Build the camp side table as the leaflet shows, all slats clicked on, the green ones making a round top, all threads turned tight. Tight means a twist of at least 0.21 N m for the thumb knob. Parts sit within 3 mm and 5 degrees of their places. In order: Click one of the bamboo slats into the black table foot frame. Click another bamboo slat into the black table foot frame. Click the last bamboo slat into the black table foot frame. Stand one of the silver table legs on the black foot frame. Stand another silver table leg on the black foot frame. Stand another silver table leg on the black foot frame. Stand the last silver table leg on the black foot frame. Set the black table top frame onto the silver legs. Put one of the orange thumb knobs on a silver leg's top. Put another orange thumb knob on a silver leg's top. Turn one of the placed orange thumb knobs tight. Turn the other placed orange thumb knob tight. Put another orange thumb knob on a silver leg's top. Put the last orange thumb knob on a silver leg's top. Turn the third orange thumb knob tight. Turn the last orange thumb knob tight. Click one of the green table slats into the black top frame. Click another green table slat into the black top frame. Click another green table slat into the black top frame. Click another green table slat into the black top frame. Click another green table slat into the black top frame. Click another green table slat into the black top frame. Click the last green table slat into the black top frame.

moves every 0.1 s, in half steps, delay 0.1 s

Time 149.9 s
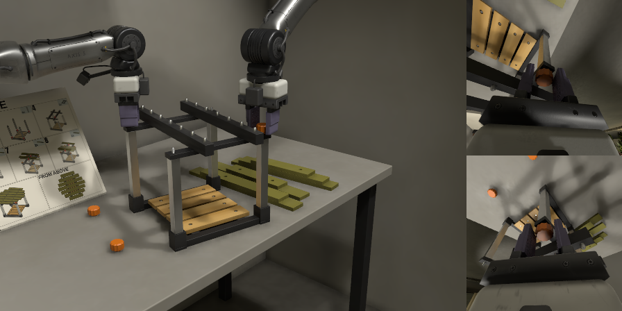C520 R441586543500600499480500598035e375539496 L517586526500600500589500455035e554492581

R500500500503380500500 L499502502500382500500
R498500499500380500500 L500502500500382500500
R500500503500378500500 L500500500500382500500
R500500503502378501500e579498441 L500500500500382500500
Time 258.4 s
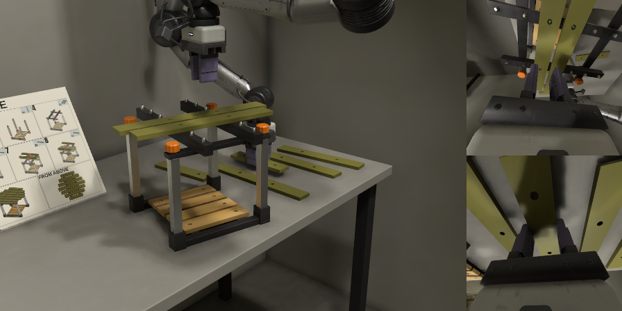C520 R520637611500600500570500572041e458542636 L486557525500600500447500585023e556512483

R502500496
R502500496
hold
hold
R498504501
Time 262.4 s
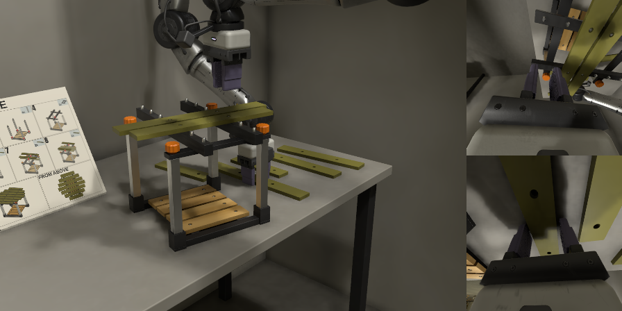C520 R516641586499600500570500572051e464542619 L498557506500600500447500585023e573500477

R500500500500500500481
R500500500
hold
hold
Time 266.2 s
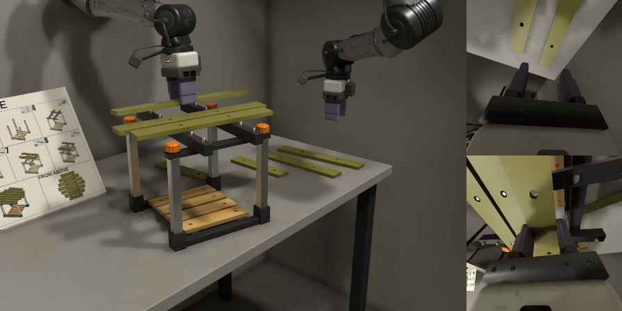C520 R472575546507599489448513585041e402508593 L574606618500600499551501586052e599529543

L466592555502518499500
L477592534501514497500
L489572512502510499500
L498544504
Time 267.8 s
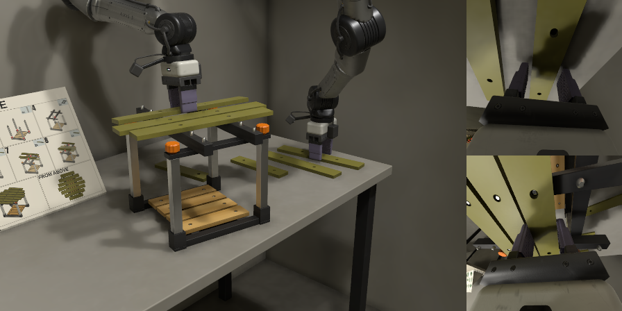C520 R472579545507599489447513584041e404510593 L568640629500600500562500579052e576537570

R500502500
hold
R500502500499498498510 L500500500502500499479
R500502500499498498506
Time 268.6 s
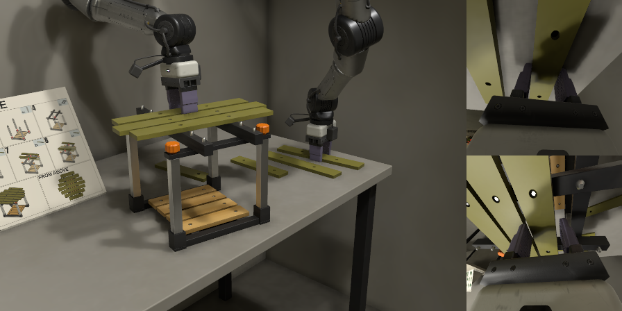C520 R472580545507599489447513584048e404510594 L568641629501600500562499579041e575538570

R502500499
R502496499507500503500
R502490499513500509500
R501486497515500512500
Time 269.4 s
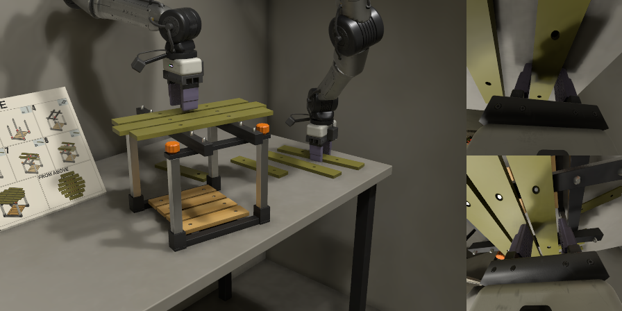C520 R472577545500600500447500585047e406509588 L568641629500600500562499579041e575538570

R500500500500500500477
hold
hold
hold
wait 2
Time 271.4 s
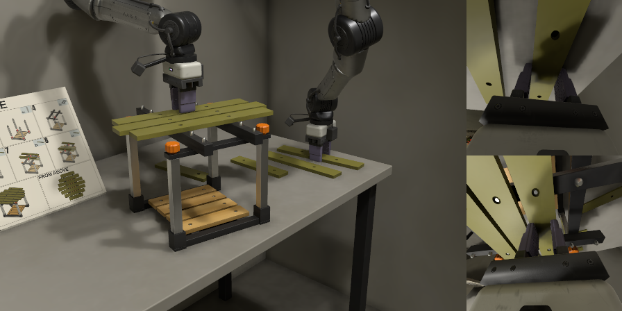C520 R472579545500600500447500585024e407509588 L568641629500600500562499579041e575538570

R485466488500512500500 L500426496498498501500
R467444474498524501500 L492396491498494501500
R441448452498538501500 L481380481498488501500
R421466436500546500500e472470501 L472378471498480501500
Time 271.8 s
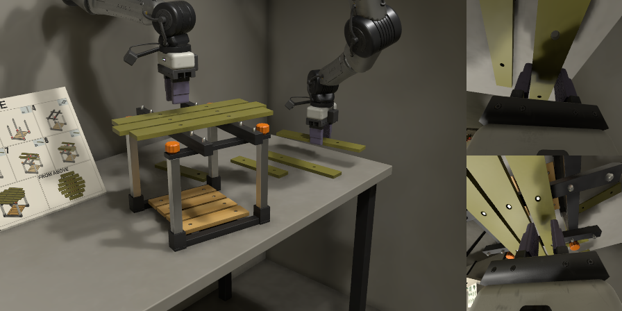C520 R468571542499600499456500590024e404507588 L567624628500600500560500580041e583537561

R410480422500550500500 L458384460498476501500
R408486416500550500500 L448394448497472502500
R412488414500550500500 L435404439497468502500
R415490412500550500500 L427414435496468500500
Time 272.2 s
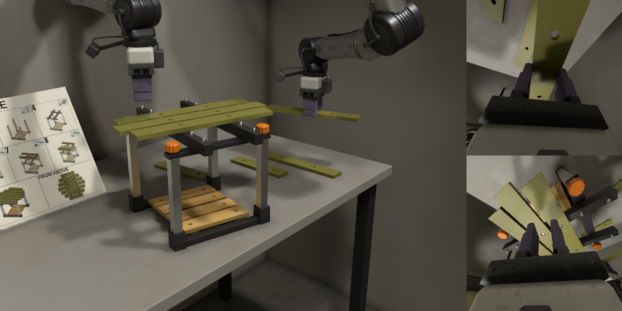C520 R450567526500600500490500600024e400502588 L558601619500600499544501590041e591534549

R418490410500550500500 L417424430496466500500
R422490412498548501500 L411432429494466502500
R433490417498546501500 L406442427495466503500
R445492429498540501500 L403450427495466503500
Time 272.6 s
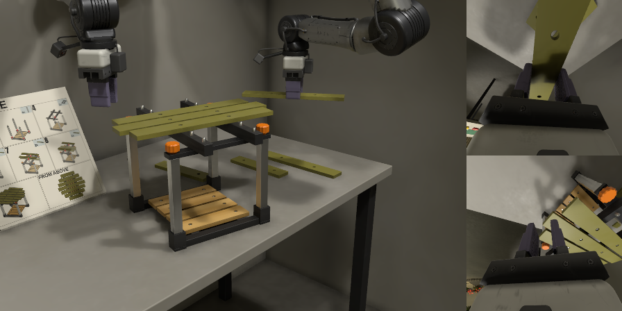C520 R434565508500600500525500597024e402499582 L541585604500600496522504597041e592533542

R464494452500528500500 L400456426496466500500
R481496474498516501500 L396462427496466500500
R494500490 L394466428496466500500
L394470428496466500500e439520506
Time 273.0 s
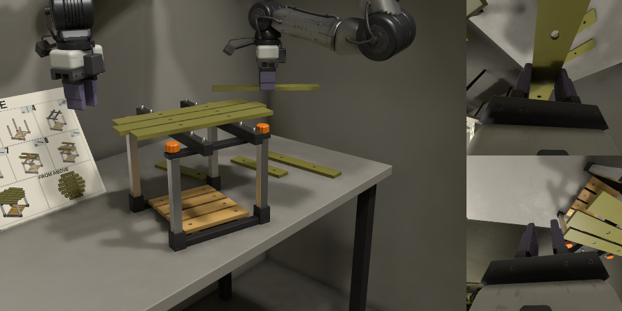C520 R427564499500600500542500591024e406498576 L521577589500600494498506600041e584536539

L393474429496468500500e433520510
L389480431496468500500e423520509
L387484432494468499500e413518506
L386486433494466499500e409514506
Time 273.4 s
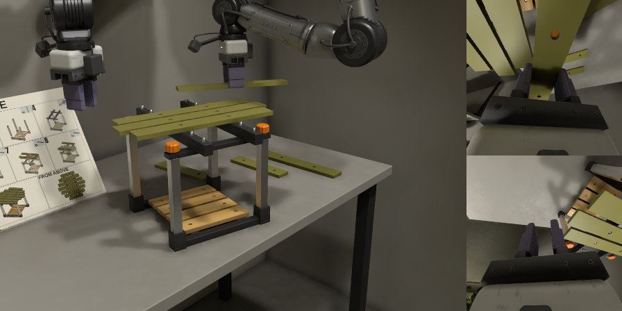C520 R427564499500600499542501591024e406498575 L502572576502600492478509597041e571540540

L385488436496466500500e406510508
L387492439496468500500e404506507
L398502444497472499500e412502504
L413512454497478499500e425496501
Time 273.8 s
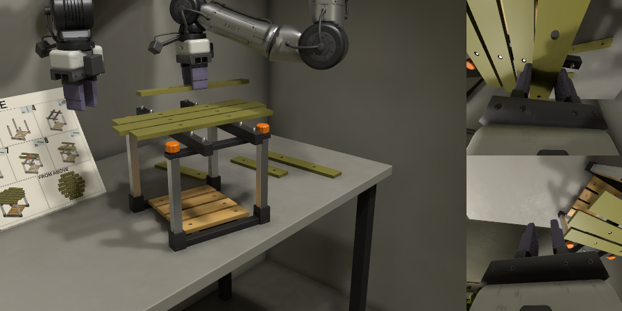C520 R427564499500600499542501591024e406498575 L476570562506599489454512588041e551542541

L447516472
L476516489
L497514499498500501500
L500510500
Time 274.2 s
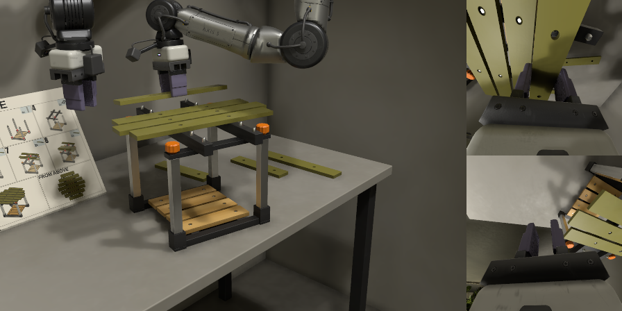C520 R427564499500600499542501591024e406498575 L466573556507599489447513584041e541541541

L500506500
hold
hold
hold
hold
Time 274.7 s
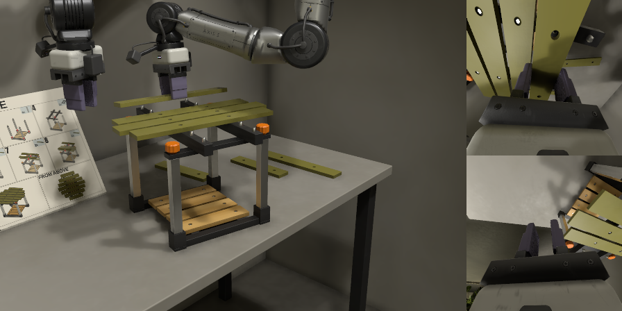C520 R427564499500600499542501591024e406498575 L466574556507599488447513584041e541542541

L501508502
L503516501502502499500
L504522502
L503524501502502499500
L501522502
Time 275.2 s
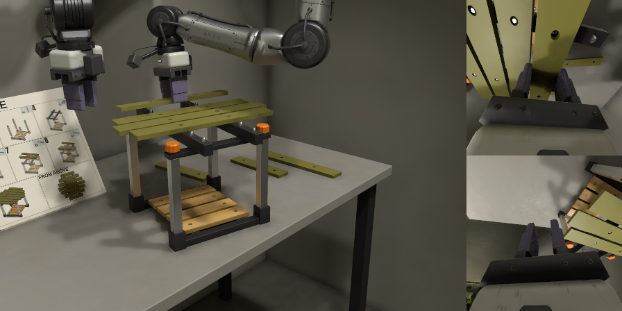C520 R427564499500600499542501591024e406498575 L466576557507599489448513584041e542542541

L500514500502500499510
L500506500499500498506
L500502500499500498500
hold
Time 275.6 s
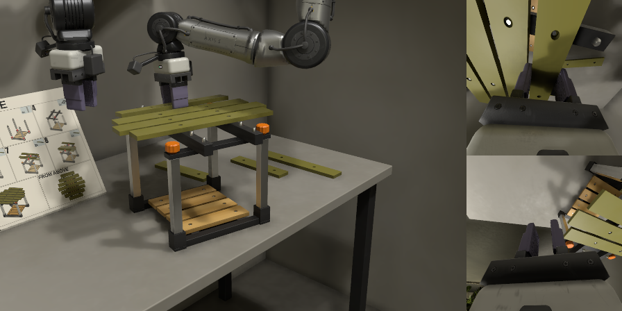C520 R427564499500600499542501591024e406498575 L467580557508599490448513585041e542542541

hold
L502502499
L502502499501500502500
L502496499507500503500
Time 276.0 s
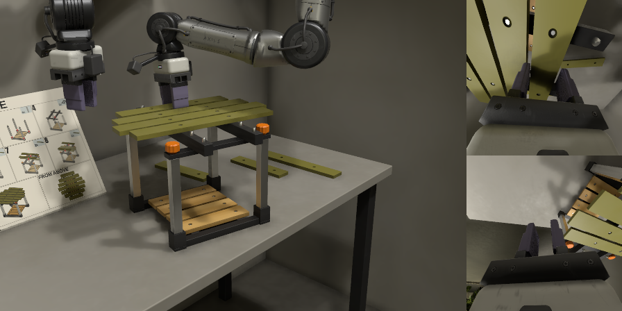C520 R427564499500600499542501591024e406498575 L466580557508599489448513585047e542542541

L502490499512500507500
L502486499514500510500
L500486500515500512500
L500490500
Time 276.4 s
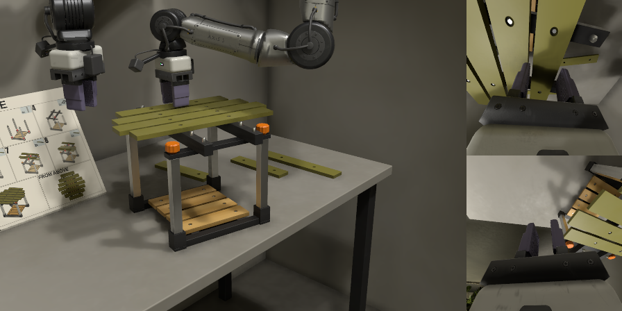C520 R427564499500600499542501591024e406498575 L467578557503600495448506585047e544542540

hold
hold
L499500498500500500477
hold
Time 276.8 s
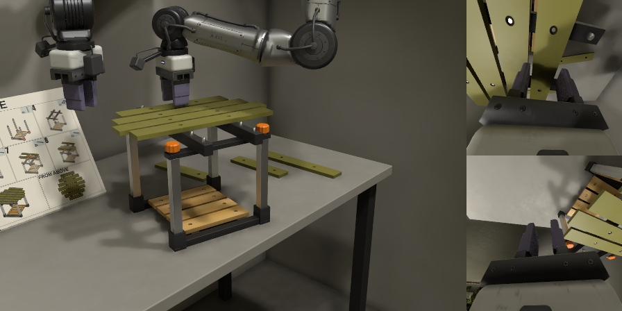C520 R427564499500600499542501591024e406498575 L467577557500600500448501585047e546542540

L500500500
hold
hold
hold
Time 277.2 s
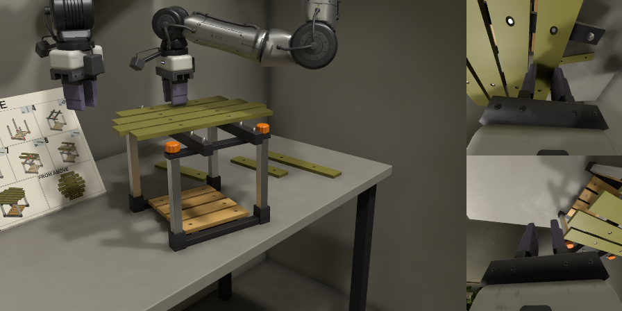C520 R427564499500600499542501591024e406498575 L467577557500600500448500585024e546542540

hold
L497504499e500502507
L495510496
L496516498
L498520497
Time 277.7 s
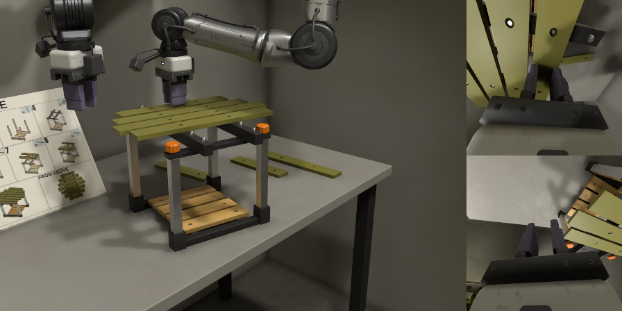C520 R427564499500600499542501591024e406498575 L466578557500600500448500585024e546542541

L500522500
L500526500
L499526498
hold
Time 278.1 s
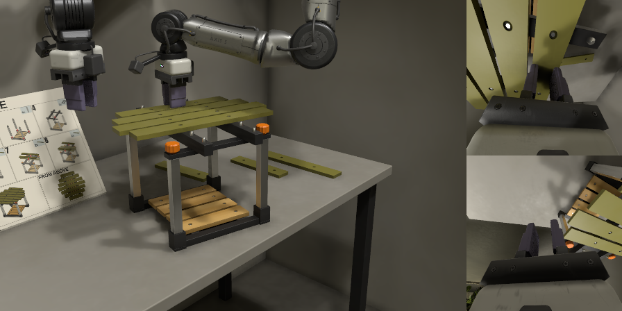C520 R427564499500600499542501591024e406498575 L466579556500600500448500585024e546542541

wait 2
L500510500
L503490501
L516464511500498500500
L537442524500494500500e525500520
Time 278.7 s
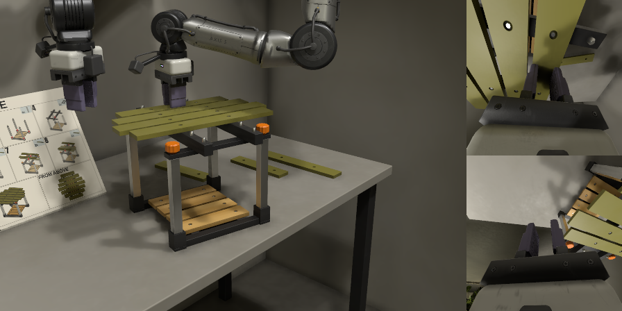C520 R427564499500600499542501591024e406498575 L466578557500600500448500585024e546542540

L567452545500478500500e553502542
L588474560500462500528e579502561
L601496568500450500500e600496574
L603506572499444498500e607486581
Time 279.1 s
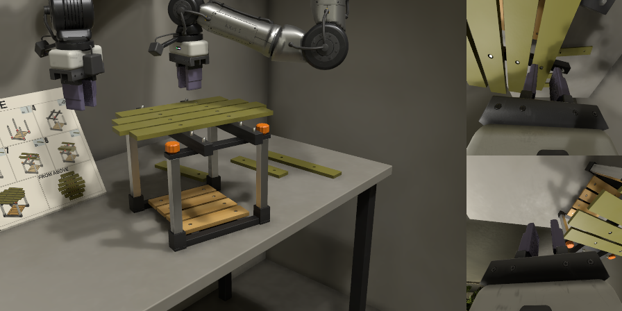C520 R427564499500600499542501591024e406498575 L478569564500600500437500577024e555543547

L600516571499442498500e608476580
L599522569500440500500e610466579
L598528568500440500500e608456576
L595532567500438500500
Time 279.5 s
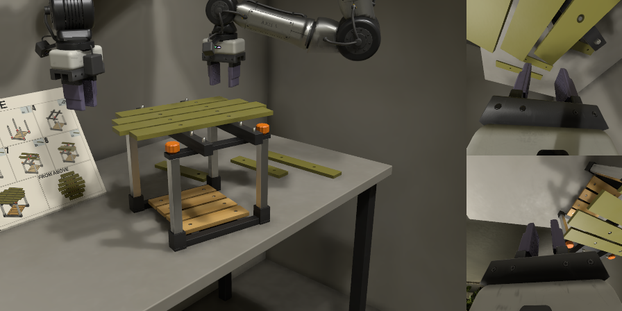C520 R427564499500600499542501591024e406498575 L498572579500600500411500546048e578538564

L593538567500438500500
L592542565500440500500
L592550565500440500500
L588556563500438500500
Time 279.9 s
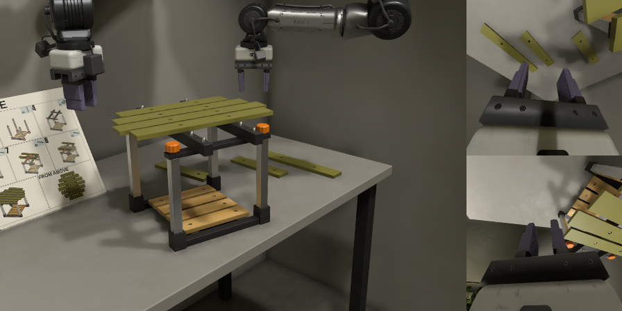C520 R427564499500600499542501591024e406498575 L515578591500600500400500509052e597527577

L584562560500438500500
L580570558500440500500
L572580553500442500500
L565588549500446500500
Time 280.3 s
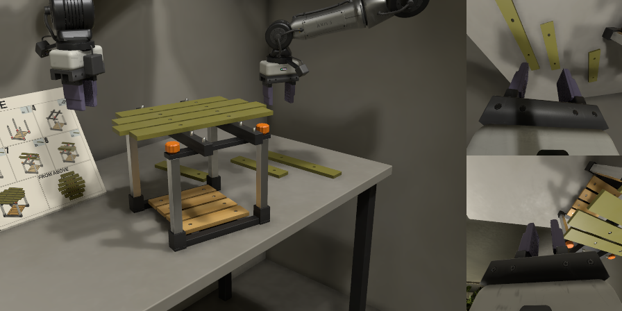C520 R427564499500600499542501591024e406498575 L535592605500600500408500461052e608515587

L555598541500450500500
L546604535500458500500
L531604523500472500500
L519596514
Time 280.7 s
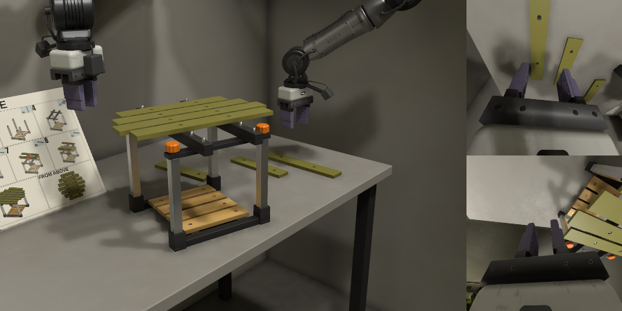C520 R427564499500600499542501591024e406498575 L546612614500600500427500431052e606513594

L508572505500496500500
L504544502
L503518501
L499506498
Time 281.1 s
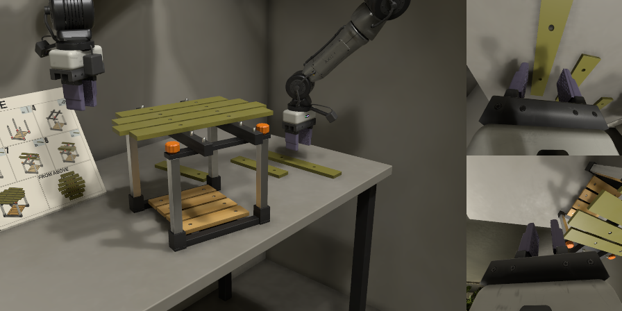C520 R427564499500600499542501591024e406498575 L549627616500600500431500427052e597519594

hold
hold
hold
L498514501
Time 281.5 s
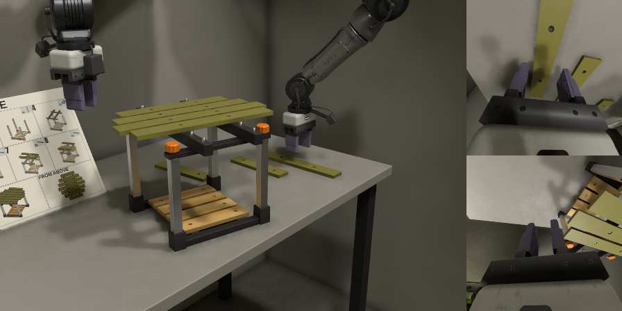C520 R427564499500600499542501591024e406498575 L549628616500600500431500427052e597519594

L497532502
L494548502
L494554502
L497546502
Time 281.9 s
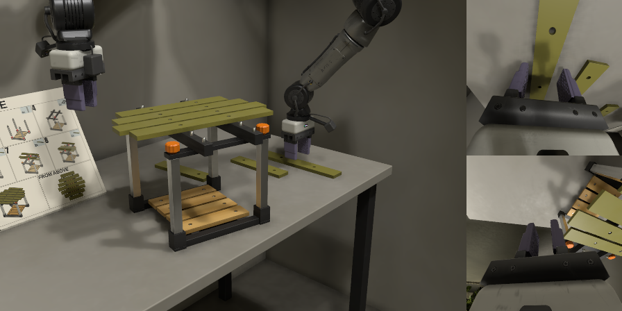C520 R427564499500600499542501591024e406498575 L548634616500600500431500427052e592522593

L498530501
L501512502
hold
L500500500
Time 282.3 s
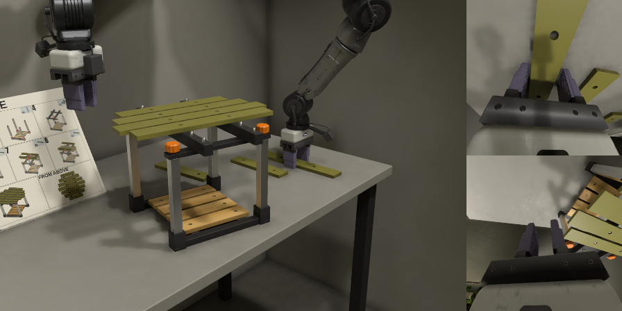C520 R427564499500600499542501591024e406498575 L548641616500600500431500427052e586526593

L500500500500500500480
hold
hold
hold
hold
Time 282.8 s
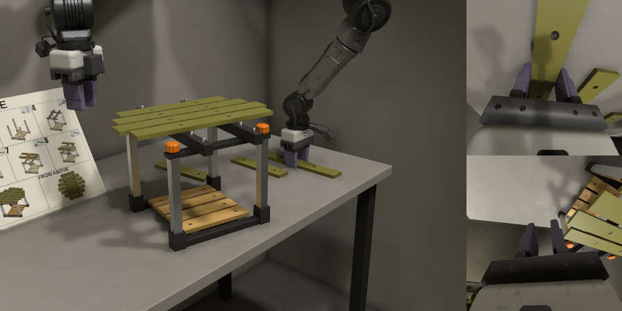C520 R427564499500600499542501591024e406498575 L548641616500600500431500427043e586526593

hold
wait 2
L499484498
L499462498
L499426498
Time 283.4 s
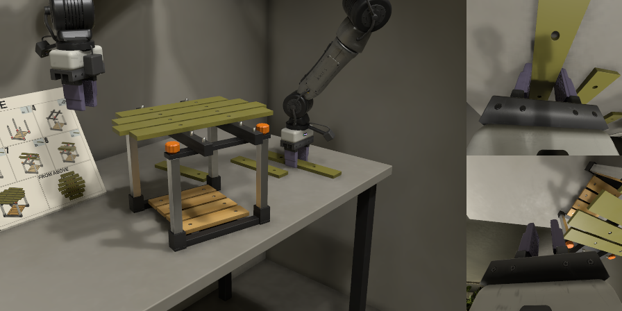C520 R427564499500600499542501591024e406498575 L548640616500600500431500427041e587526593

L495396496500502500500
L486378490500506500500
L475376480498512501500
L464378471498520501500
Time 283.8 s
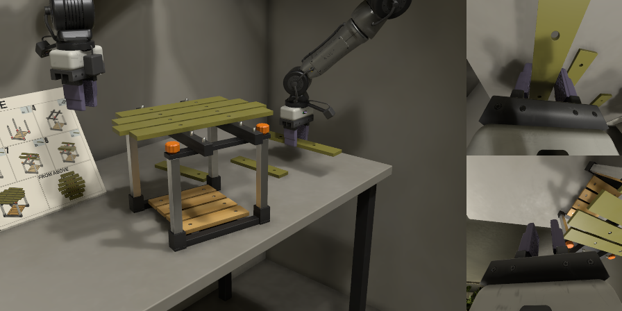C520 R427564499500600499542501591024e406498575 L547621615500600500430501428041e601517594

L459382462497530502500
L453388452497538502500
L447396444498544504500
L439404435498548504500
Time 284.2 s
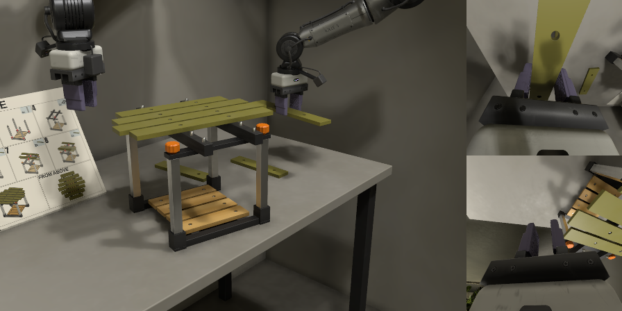C520 R427564499500600499542501591024e406498575 L540599609499600499420499440041e609511591

L437412428499552503500
L435422421499554503500
L435428413498554504500e467552441
L434436409499556506500e455556434
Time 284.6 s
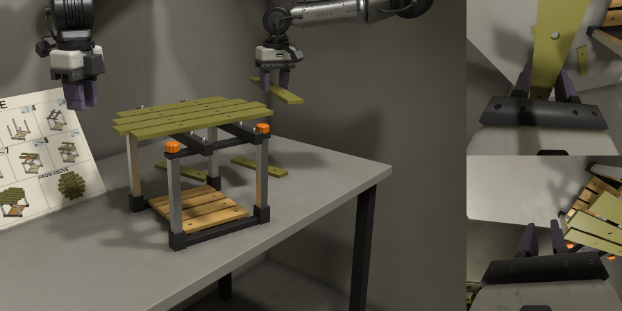C520 R427564499500600499542501591024e406498575 L529580596497600500404497471041e608518581

L435444406500556504500e446558420
L438452400500556504500e438558407
L440456396500556504500e432552398
L442464395500558504500e433542391
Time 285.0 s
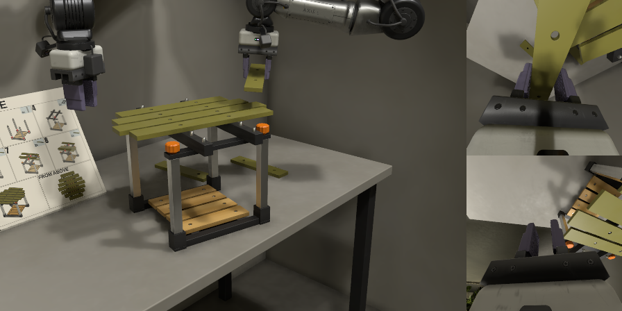C520 R427564499500600499542501591024e406498575 L514566575493600502401493515041e598529565

L444468391500558504500e433530384
L449476388502556503500e439518380
L453484385502556503500e446504378
L456494383502554503500e455490382
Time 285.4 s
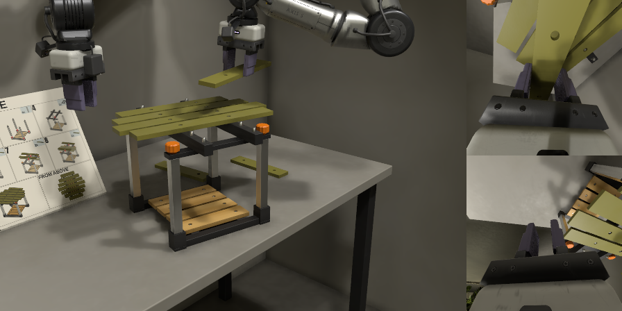C520 R427564499500600499542501591024e406498575 L503559553492600506416490553041e585536542

L459502381502552503500e464480388
L465516382501544502500e475474402
L470534386501536502500e481472419
L478556407501520502500e492480450
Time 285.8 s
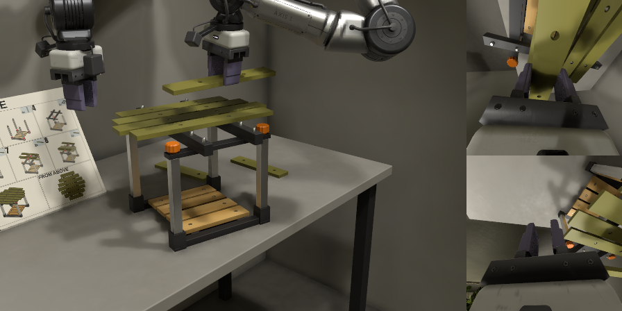C520 R427564499500600499542501591024e406498576 L495560529493599510440488579041e577533519

L486570433e498492478
L496560467e501498497
L500538488e500502504
L500518500
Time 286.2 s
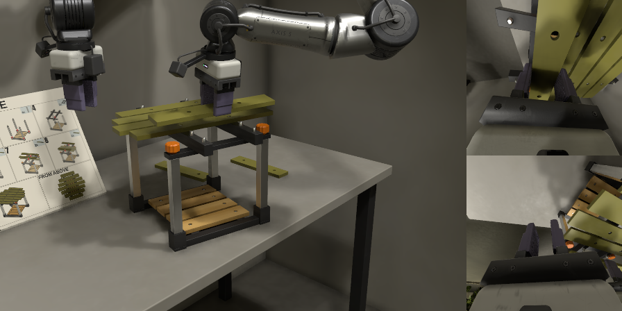C520 R427564499500600499542501591024e406498575 L492572514494599511448487584041e576530512

L499512503500500500500
hold
L500504500
hold
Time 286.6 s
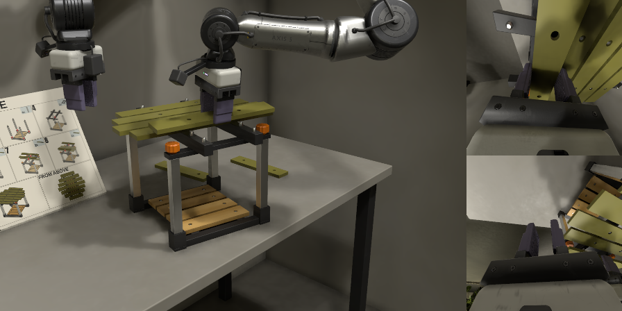C520 R427564499500600499542501591024e406498575 L491574514493599511448487584041e576530513

hold
hold
L503506501
L507512500
L508520502
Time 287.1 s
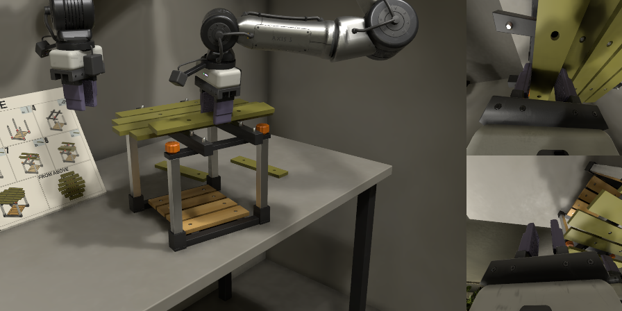C520 R427564499500600499542501591024e406498575 L491575514493599511448487584041e576530513

L508522502
L504520502
L500512500500500500510
L500506500500500500506
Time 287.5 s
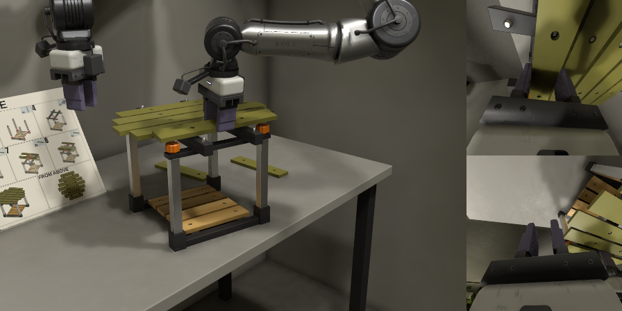C520 R427564499500600499542501591024e406498575 L493579514494599511448487584041e578530514

hold
hold
hold
hold
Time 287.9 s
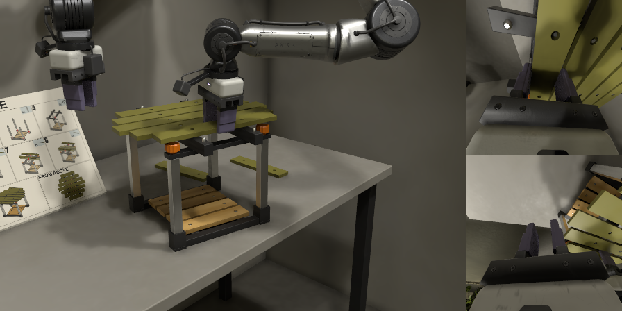C520 R427564499500600499542501591024e406498575 L493580514494599510448488584043e578530514

L500500500499500498500
L500496500494500494500
L498490501488500493500
L498486501486500493500
